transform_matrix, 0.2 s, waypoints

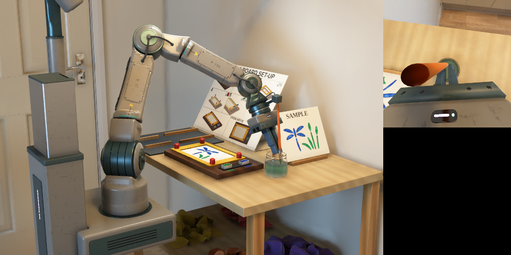R 509 -177 85, 13 -48 -87, -97 -25 0, 6. Base. Camera -645 -1563 631, 50 83 -25, 85 -52 -1
matrix: 0.211 -0.969 0.126 0.509 -0.840 -0.245 -0.484 -0.177 0.500 -0.004 -0.866 0.085; gripper: 0.006
base: 0.000 0.000 0.000

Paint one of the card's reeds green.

matrix: 0.210 -0.970 0.125 0.508 -0.840 -0.244 -0.485 -0.175 0.500 -0.003 -0.866 0.117; gripper: 0.000
